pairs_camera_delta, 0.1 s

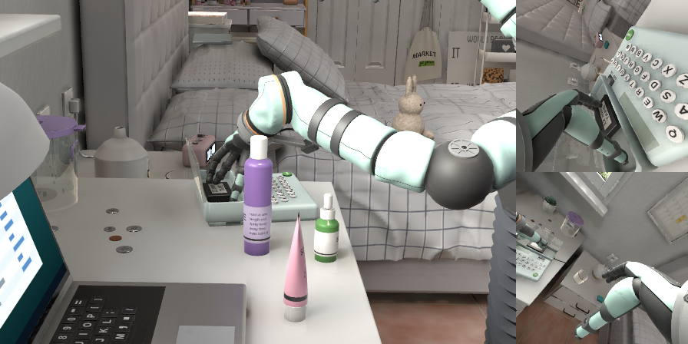R 166 -324 1391, -2 95 30, -98 -8 19, 81, tips 13 -10 103, 18 89 104, 3 90 105. L -55 25 1244, -37 91 16, 38 31 -87, 80, tips 12 7 104, 17 -86 105, 3 -86 105. Camera 1166, 2 -95 -30

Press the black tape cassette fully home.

R: position x=+0 y=+0 z=+0 rotation rx=+0.0 ry=+0.0 rz=+0.1 | L: position x=+0 y=+5 z=+1 rotation rx=-0.2 ry=+0.0 rz=-0.2 grip=-1 thumb thumb_x=+0 thumb_y=+0 thumb_z=+0 index index_x=+1 index_y=+0 index_z=+0 middle middle_x=+0 middle_y=+0 middle_z=+0
